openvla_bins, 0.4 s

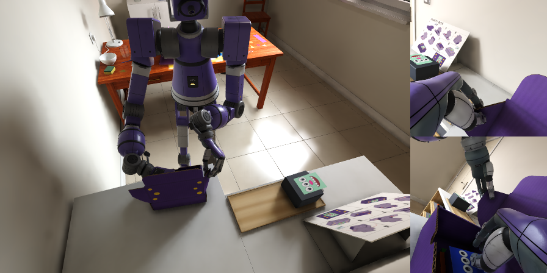R -110 213 852, 51 67 53, 81 -19 -55, 12, tips 15 35 123, 21 61 125, 4 61 125, -13 62 121. L 13 146 761, -31 95 1, -91 -30 28, 0, tips 15 -40 124, 22 -52 125, 3 -52 126, -12 -52 122. Base. Camera 1644, -1 -67 -75

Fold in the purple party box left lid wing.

128 128 128 128 128 128 118 128 128 128 128 128 128 128 128 128 128 128 128 124 126 129 127 112 110 0 128 128 128 128 128 128 128 128 128 128 128 128 128 128 128
